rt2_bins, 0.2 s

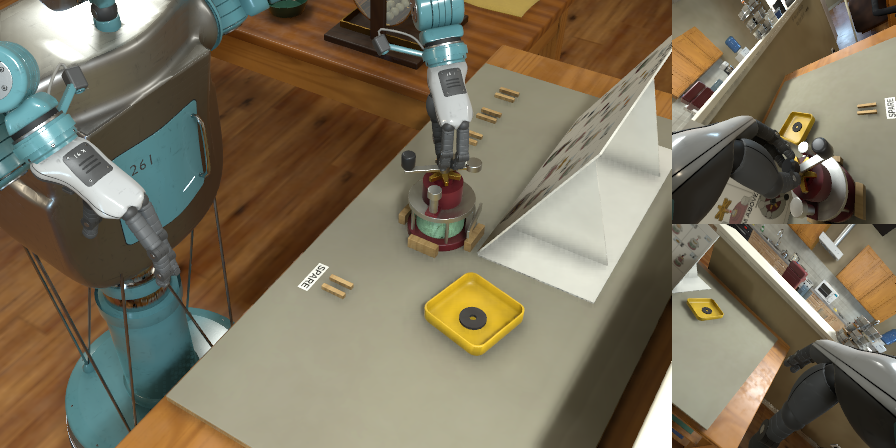R 433 -305 316, 0 0 -100, 100 0 0, 96, tips 15 -12 123, 21 106 124, 4 106 125. L 566 195 163, 0 0 -100, -76 65 0, 17, tips 16 -31 124, 24 -63 125, 6 -63 125. Base. Camera 993 -702 944, -42 60 -68, 83 55 -3

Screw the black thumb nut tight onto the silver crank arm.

0 128 128 128 128 128 128 0 128 128 128 128 128 128 128 128 128 128 129 127 128 129 55 251 128 128 128 128 128 128 128 128 128 128 128 128
